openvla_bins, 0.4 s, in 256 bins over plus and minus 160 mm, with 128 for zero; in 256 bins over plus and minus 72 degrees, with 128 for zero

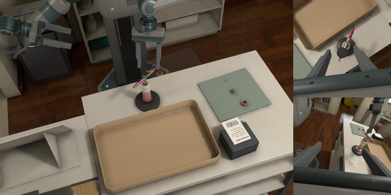R -352 -267 1536, 93 15 34, 18 62 -77, 128. L 8 -138 1458, 1 85 53, -98 -9 17, 70. Base. Camera 2189, -8 -60 -80

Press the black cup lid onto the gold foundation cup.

128 128 128 128 128 128 255 137 85 109 128 128 128 139 128 128 128
